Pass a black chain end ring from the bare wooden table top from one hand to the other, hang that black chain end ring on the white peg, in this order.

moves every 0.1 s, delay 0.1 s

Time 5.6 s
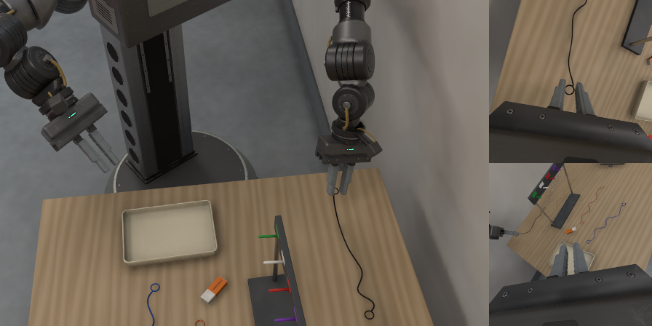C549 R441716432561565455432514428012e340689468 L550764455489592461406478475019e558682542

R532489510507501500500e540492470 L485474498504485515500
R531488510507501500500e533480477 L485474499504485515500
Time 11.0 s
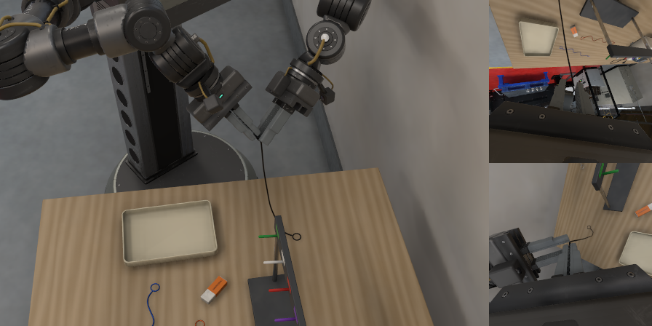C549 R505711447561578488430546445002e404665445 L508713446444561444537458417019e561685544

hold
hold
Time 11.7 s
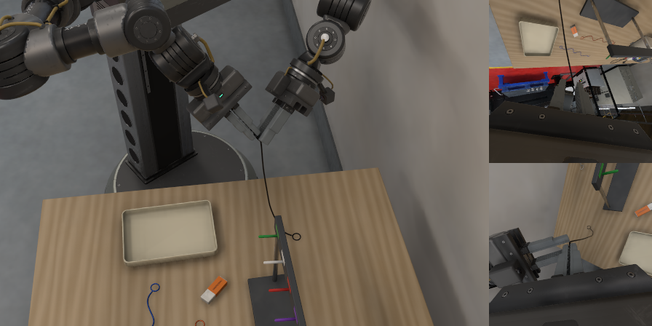C549 R505711447561578488430546445002e404665445 L508713446444561444537458417019e561685544

hold
R500500500
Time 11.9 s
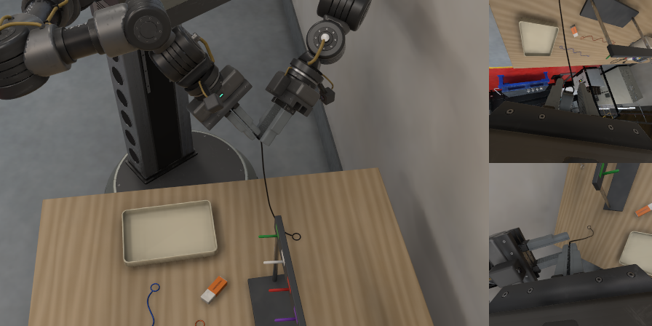C549 R506710447561578488430546445002e404665445 L508713446444561444537458417036e561685544

hold
hold
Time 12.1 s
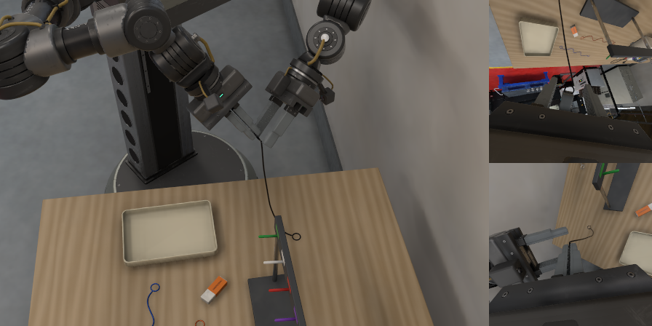C549 R506710447561578488431546445002e404665445 L508713446444561444537458417050e561685543

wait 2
L502499502
L507496506
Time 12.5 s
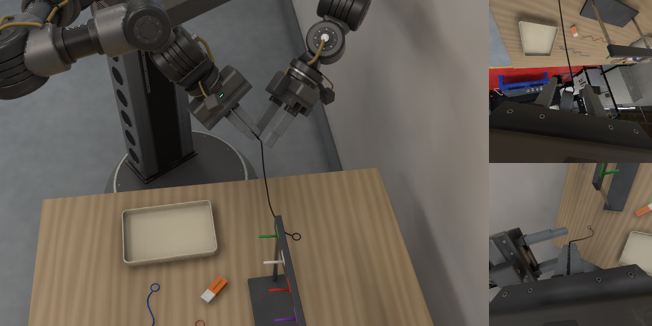C549 R506711447561578488430546445002e404665445 L508713446444561444537458417050e561685543

R500501498 L515492512501499499500
R498502490499502501500 L522489521504500495500
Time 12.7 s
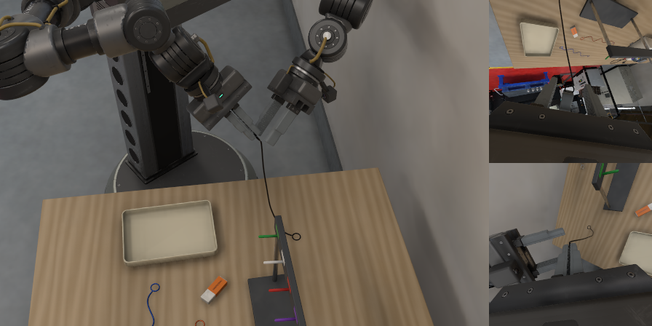C549 R505711447561578488431546445002e404665445 L510712448444561444537458417050e562685544

R496505479498504503500 L527489528508500492500
R492509466496508505500 L526492531511500489500
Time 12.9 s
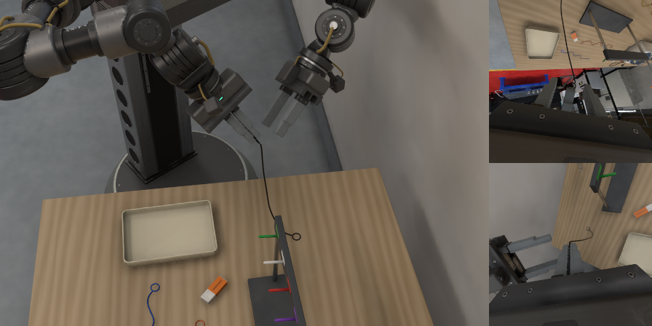C549 R505711444560579486429545446002e404665445 L514710452447565446536459416050e565683547

R489512455495510507500 L524496530513500487500e502461509
R488513449494511507500e508496501 L522498529514501486500e496454507
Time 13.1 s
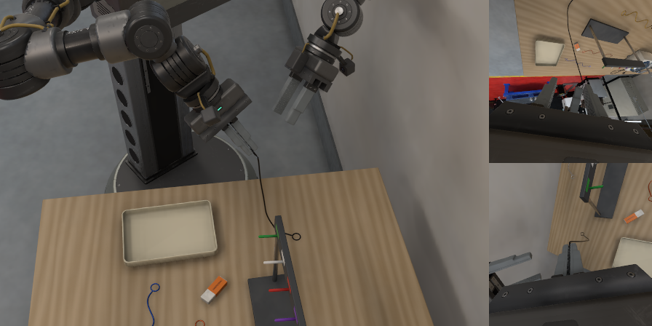C549 R504713437556580481424541449002e405665445 L520709459453573451533463413050e567677549

R488513447494512508500 L521497527513500487500e493454507
R490514447494512508500 L517497523511500489500e492462506
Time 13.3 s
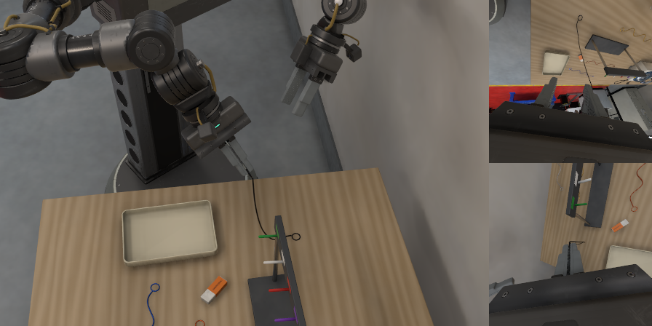C549 R501716426550582474419535453002e406665445 L524708464460582458530469410050e566668551

R492515447494512508500 L512498516508500493500e493473505
R495517447494512508500 L507499508504500496500
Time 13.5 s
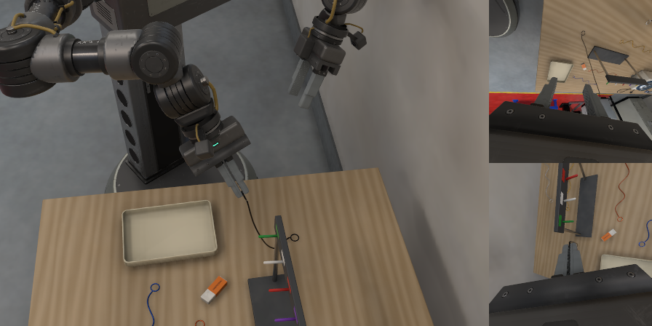C549 R499719415543584467413528459002e409664445 L527708469466587464528473408050e565660552

R498518447494512508500
R503518451494512508500
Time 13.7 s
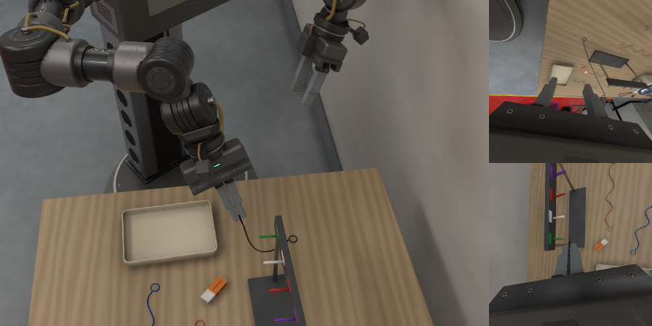C549 R499722405536585461409522465002e414665446 L528708470468588466528474407050e564657553

R507516459494511507500
R513512474495509506500
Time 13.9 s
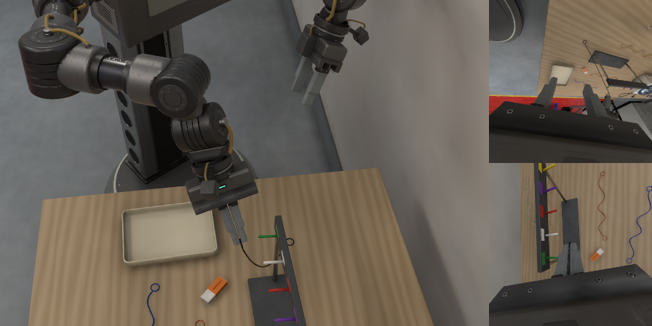C549 R499726395528585455405516472002e421666446 L528708470468588466527474407050e564657553

R514507489496506504500
R510503498
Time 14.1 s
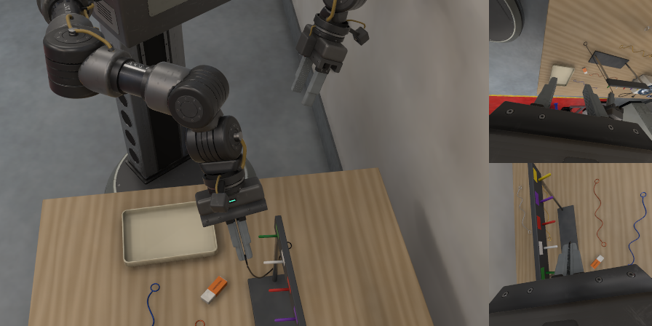C549 R502728390522585452403512477002e430667448 L528708470468588466527474407050e564657553

R504502500
hold
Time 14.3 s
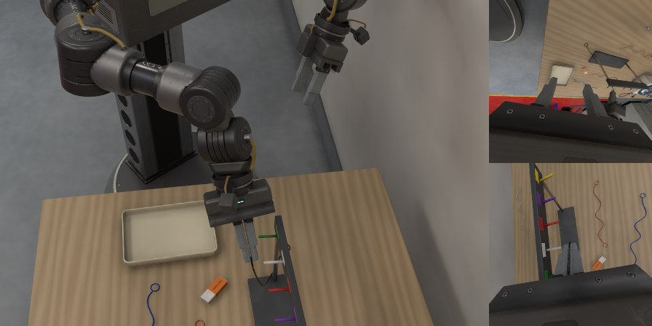C549 R504729390520584450403510478002e435668450 L529708470467588466527474407050e564657553

R500500500
hold
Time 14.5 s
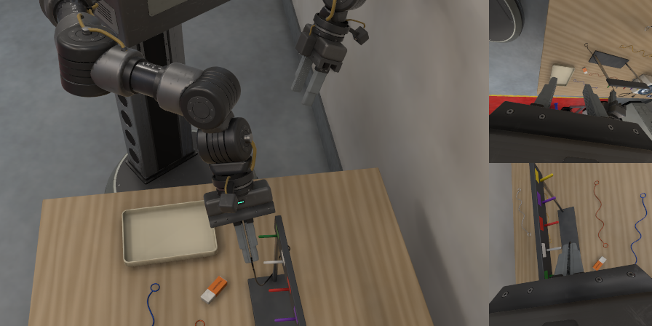C549 R504729390520584450403510478002e435668450 L528708470468588466527474407050e564657553

hold
hold
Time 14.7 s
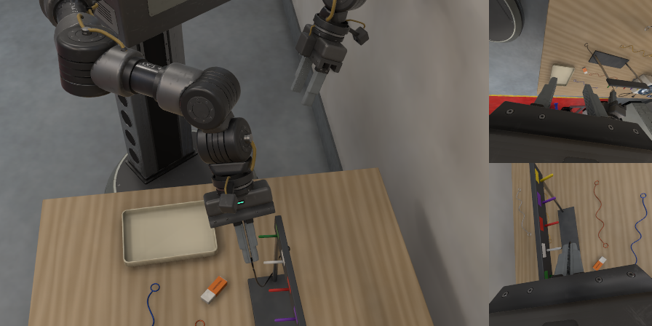C549 R504729390520584450403510478002e435668450 L528708470468588466527474407050e564657553

hold
hold
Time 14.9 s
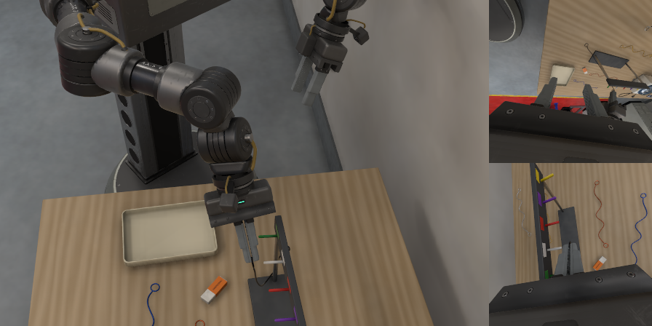C549 R504729390520584450403510478002e435668450 L528708470468588466527474407050e564657553

hold
hold
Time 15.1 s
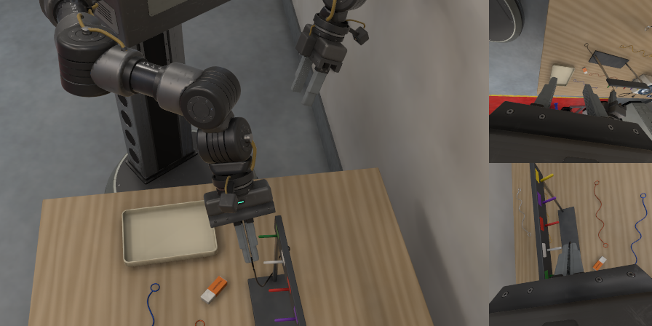C549 R504729390520584450403510478002e435668450 L528708470468588466527474407050e564657553

R505501501
R511502502
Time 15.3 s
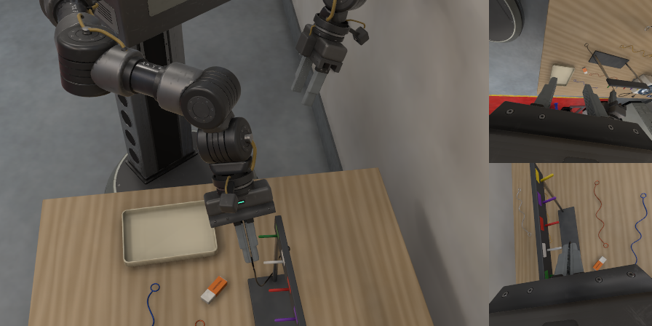C549 R504729390520584450403510478002e435668450 L528708470468588466527474407050e564657553

R515502503500501500500
R516501503
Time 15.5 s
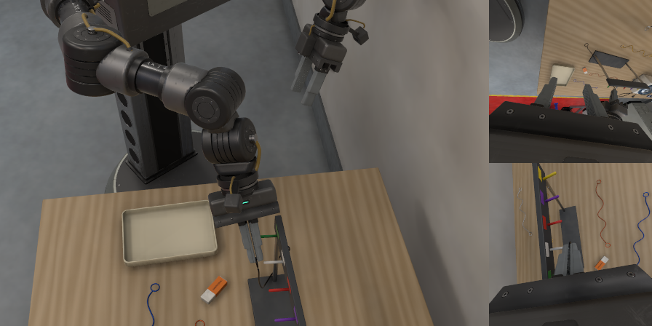C549 R507730390520584450403511478002e437668450 L528708470468588466527474407050e564657553

R515501503
R513501503
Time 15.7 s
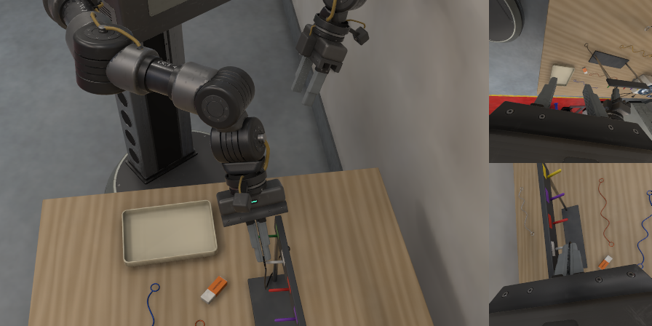C549 R510730391520584450403510479002e441668452 L528708470468588466527474407050e564657553

hold
R503500501
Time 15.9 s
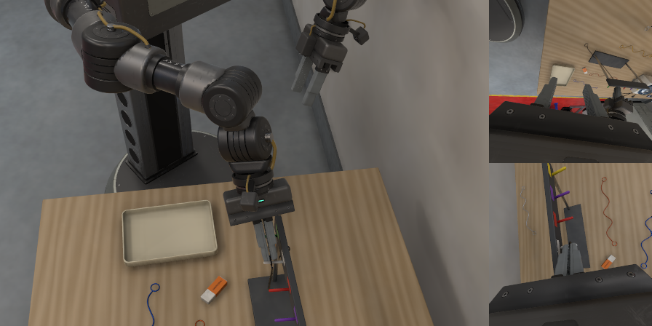C549 R512730392520584450403510479002e444669453 L528708470468588466527474407050e564657553

R500500500
hold
hold
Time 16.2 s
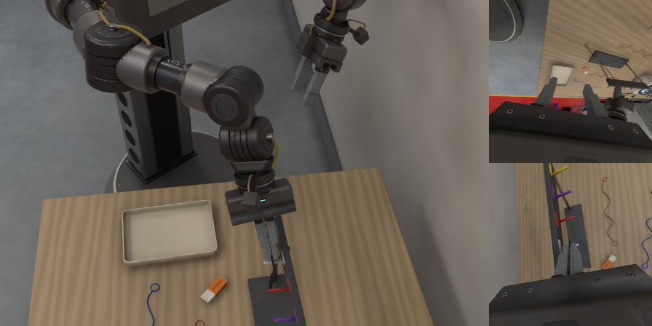C549 R513730392520584450403511479002e445669453 L528708470468588466527474407050e564657553

R500499500500500500510
R500499500500500500507
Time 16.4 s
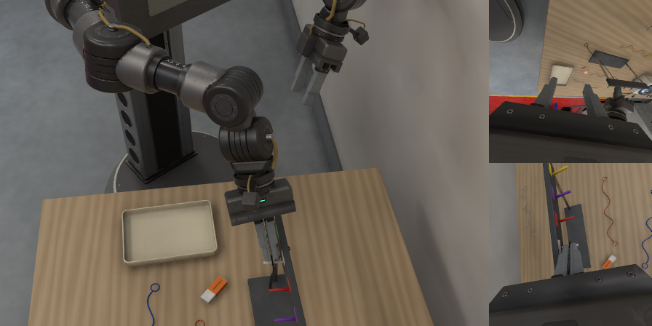C549 R513730392520584450403511479002e445669453 L528708470468588466527474407050e564657553

hold
hold
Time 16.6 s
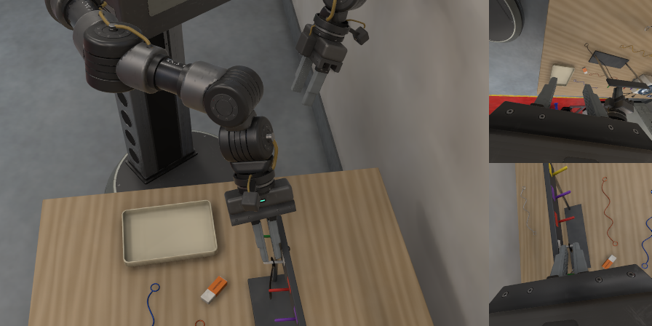C549 R513730392520584450403511479008e445669453 L528708470468588466527474407050e564657553

hold
hold
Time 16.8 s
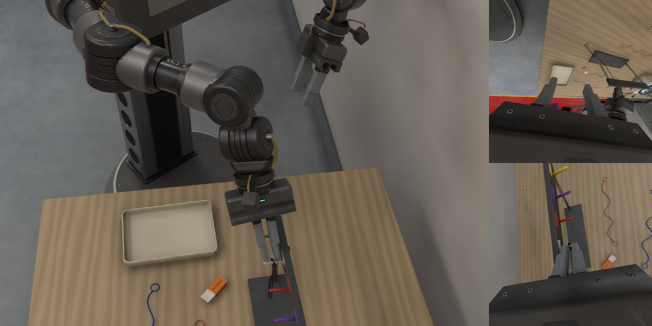C549 R513730392520584450403511479008e445669453 L528708470468588466527474407050e564657553

R500499501
R498496503
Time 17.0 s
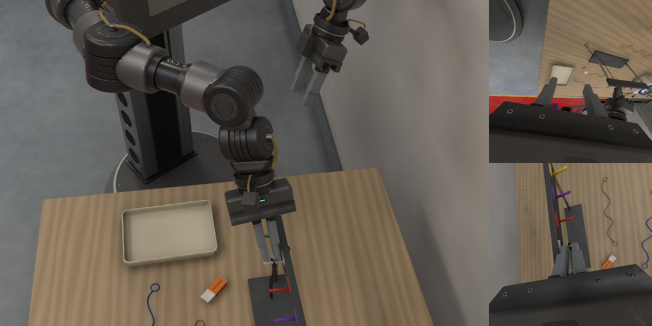C549 R513730392520584450403511479008e445669453 L528708470468588466527474407050e564657553

R495489506
R491481510
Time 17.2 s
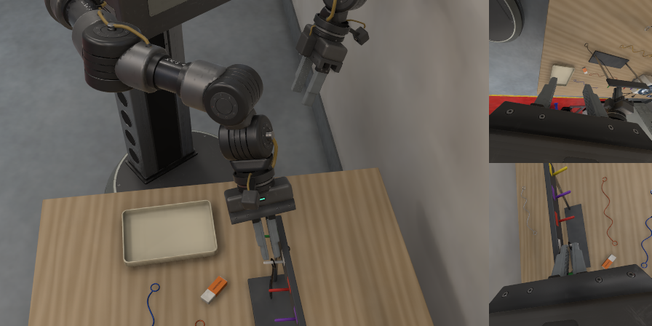C549 R512729392520584450403511479008e444668453 L528708470467588466527474407050e564657553

R483474512
R473469514e468474495
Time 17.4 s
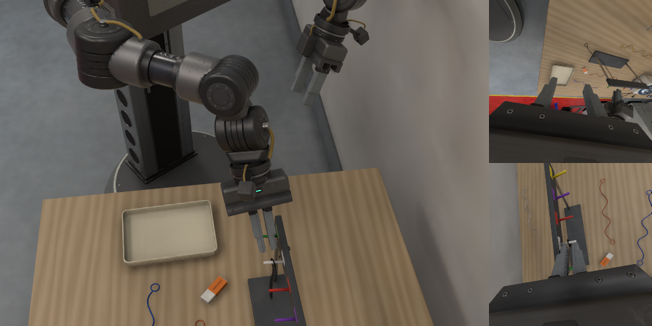C549 R510725394520584450403511479008e442666453 L528708470467588466527474407050e564657553

R466467513e462466498
R464468513e462461503
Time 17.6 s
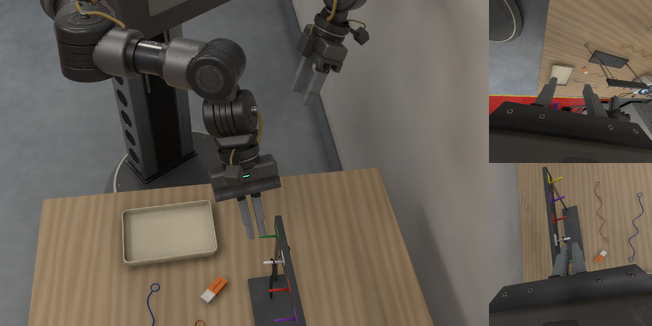C549 R504718397520584449403511479008e435662451 L528708470467588466527474407050e564657553

R468473511e467467505
R476479508e476476505
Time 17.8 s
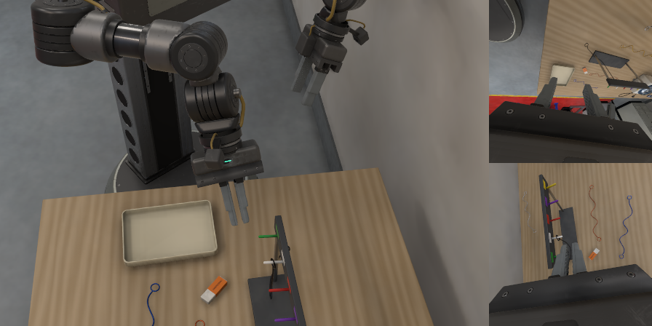C549 R497712399520584449403511479008e428654452 L528708470467588466527474407050e564657553

R486488505e486485504
R494495502
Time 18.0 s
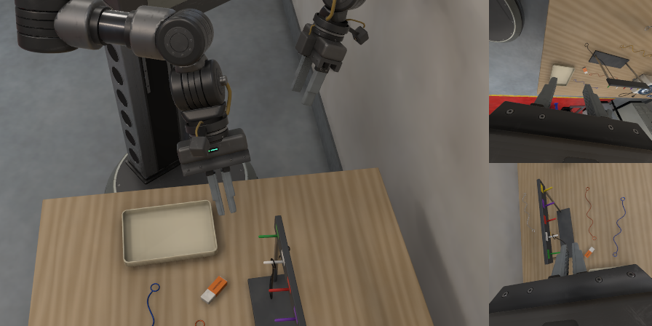C549 R493708401520584449403511479008e422649452 L528708470468588466527474407050e564657553

hold
hold
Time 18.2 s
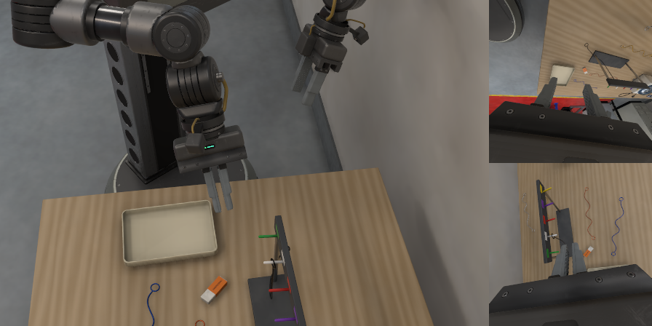C549 R492708401520584450403511479008e420647453 L528708470468588466527474407050e564657553

hold
hold
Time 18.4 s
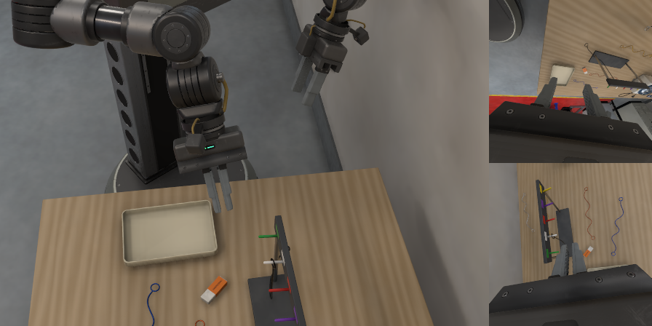C549 R492708401520584450403511479008e420647453 L528708470468588466527474407050e564657553

hold
hold
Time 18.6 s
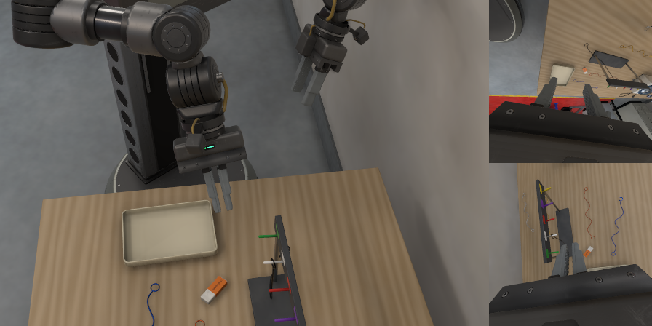C549 R492708401520584450403511479008e421647453 L528708470468588466527474407050e564657553

hold
hold
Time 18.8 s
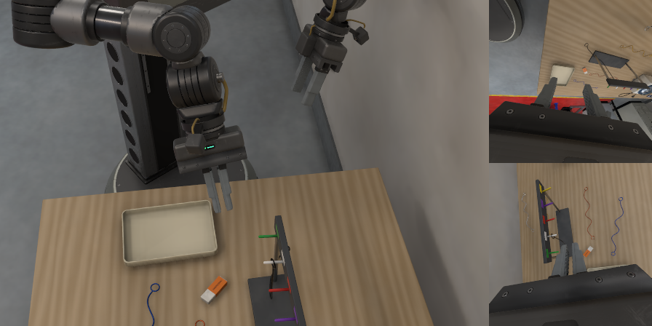C549 R492708401520584450403511479008e421647453 L528708470468588466527474407050e564657553

hold
hold
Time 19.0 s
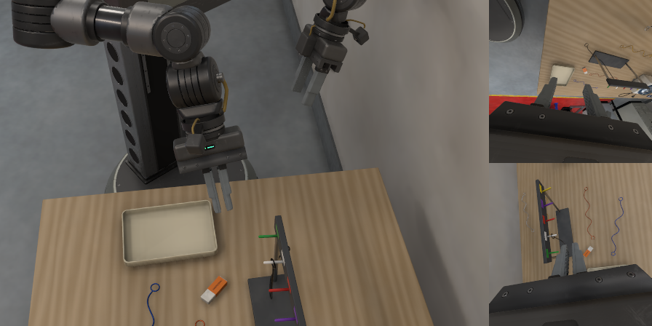C549 R492708401520584450403511479008e421647453 L528708470468588466527474407050e564657553

done
